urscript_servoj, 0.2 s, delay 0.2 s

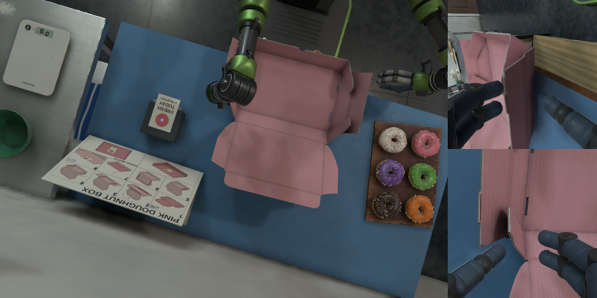R joints -5 23 86 -28 -106 -108, 586 -193 131, -12 21 -97, -22 95 23, 33, tips 0 -26 145, 12 24 146, -12 24 146. L joints 36 -6 108 20 -104 -121, 392 273 100, 11 -84 -52, 11 54 -84, 40, tips 0 29 146, 12 -28 146, -12 -28 146. Torso joints 679. Base. Camera 793 -157 1377, -3 -1 -100, -28 96 0
servoj([-0.0901, 0.3996, 1.5006, -0.4852, -1.8520, -1.8872]) # right
rq_move(188) # right
set_thumb([0.000, -0.026, 0.145]) # right
set_index([0.012, 0.024, 0.146]) # right
set_middle([-0.012, 0.024, 0.146]) # right
servoj([0.6316, -0.1005, 1.8798, 0.3557, -1.8168, -2.1101]) # left
rq_move(175) # left
set_thumb([0.000, 0.029, 0.146]) # left
set_index([0.012, -0.028, 0.146]) # left
set_middle([-0.012, -0.028, 0.146]) # left
set_torso([0.679])
set_base([0.000, 0.000, 0.0000])

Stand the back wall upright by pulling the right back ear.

servoj([-0.0947, 0.3815, 1.4508, -0.4728, -1.7935, -1.8538]) # right
rq_move(199) # right
set_thumb([0.000, -0.022, 0.145]) # right
set_index([0.012, 0.021, 0.146]) # right
set_middle([-0.012, 0.022, 0.146]) # right
servoj([0.6477, -0.1111, 1.8488, 0.3498, -1.7771, -2.0836]) # left
rq_move(195) # left
set_thumb([0.000, 0.024, 0.145]) # left
set_index([0.012, -0.025, 0.146]) # left
set_middle([-0.012, -0.025, 0.146]) # left
set_base([0.000, 0.000, 0.0001])
